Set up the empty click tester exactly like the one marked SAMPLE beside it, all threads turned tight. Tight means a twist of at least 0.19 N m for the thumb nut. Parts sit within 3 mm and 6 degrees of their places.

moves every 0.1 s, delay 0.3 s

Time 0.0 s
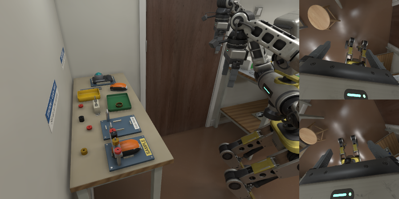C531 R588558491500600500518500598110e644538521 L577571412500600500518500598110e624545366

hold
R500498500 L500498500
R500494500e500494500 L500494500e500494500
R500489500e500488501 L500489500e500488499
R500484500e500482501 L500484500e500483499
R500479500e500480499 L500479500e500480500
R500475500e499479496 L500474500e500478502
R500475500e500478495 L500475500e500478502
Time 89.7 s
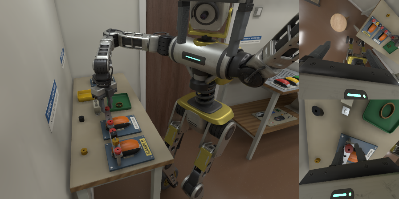C531 R448619427499600500542500591034e448550498 L526522341500600500437500577110e592496346

R500500500500441500500e500499498
R500500500500441500500
R500500500500444500500
R500500500500465500500
R499500500500488500500
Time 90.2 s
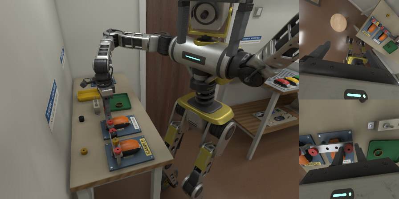C531 R448619427500600500437500578034e448550498 L526522341500600500437500577110e592496346

hold
R500500500
R500500500500501500476
R500500500500509500500
R500500500501520500500
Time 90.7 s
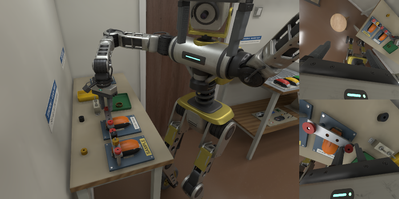C531 R448619427500600500411500545034e448550498 L526522341500600500437500577110e592496346

R500500500500536500500e500498498
R500500500500551500500
R499500500500558500500
R499500500500559500500e500499499
R499500500500560500500
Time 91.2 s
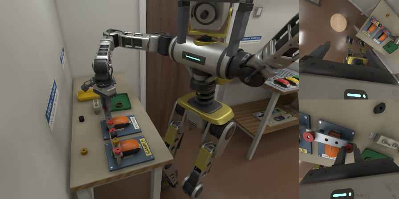C531 R448619427500600500436500577023e448550498 L526522341500600500437500577110e592496346

R499500500500560500500
R499500501500559500500e500499499
R499500501500559500500 Le499502501
R499500501500560500500e500499499
R499500501500560500500 Le499502501
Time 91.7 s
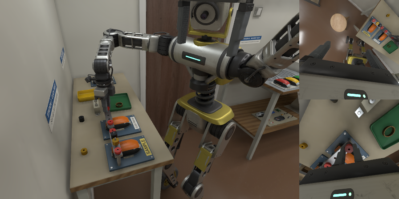C531 R448619427500600500540500592023e448550497 L526522341500600500437500577110e592495346

R500500501500560500500e500499499
R500500501500560500500
R500500501500559500500
R500500501500557500500e500499499
R500499501500543500500 Le499503501
